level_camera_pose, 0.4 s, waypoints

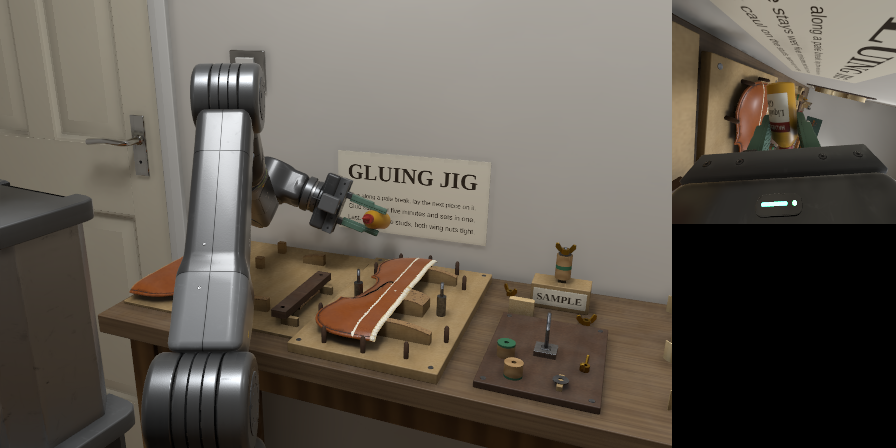R 76 391 1199, 92 33 -21, 37 -91 17, 34. Base. Camera 507, 0 31 95, 100 1 0
R519598550592533479537409517034 B500500500

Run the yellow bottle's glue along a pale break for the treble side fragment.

R509602552594530482531450581029
